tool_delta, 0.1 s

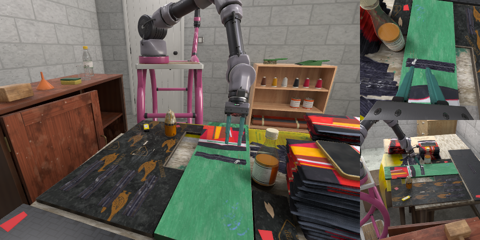R 186 303 593, -15 86 -48, -96 0 29, 30. Camera 381, 0 35 94, 100 0 0

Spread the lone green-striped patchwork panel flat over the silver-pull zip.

R472526481502499497500
